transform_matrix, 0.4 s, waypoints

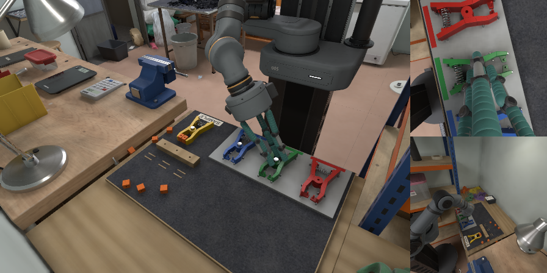R 437 117 54, 2 55 -83, 88 39 28, 26. Base. Camera 902 260 529, -59 -48 -65, -59 81 -7
matrix: -0.477 0.878 0.022 0.437 0.737 0.386 0.555 0.117 0.478 0.281 -0.832 0.054; gripper: 0.026
base: 0.000 0.000 0.000

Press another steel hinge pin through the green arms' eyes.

matrix: -0.478 0.878 0.020 0.438 0.737 0.388 0.553 0.117 0.478 0.280 -0.833 0.056
